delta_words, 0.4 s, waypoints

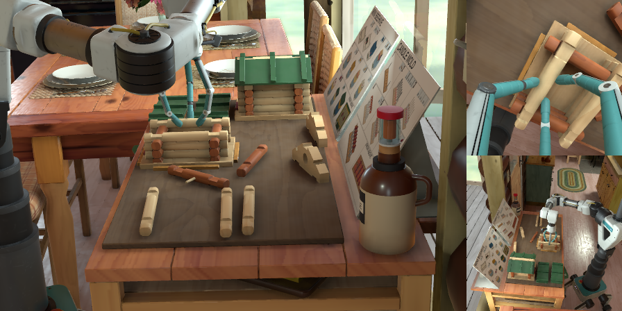R -123 539 1688, 1 100 -1, -5 -1 -100, 31, tips 0 -15 201, 21 14 200, -21 15 199. Base. Camera 620, -2 35 94, 100 4 0

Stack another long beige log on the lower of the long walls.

R up 12 near 1 tipaway 0 open 7t500496500i503502500m497501500
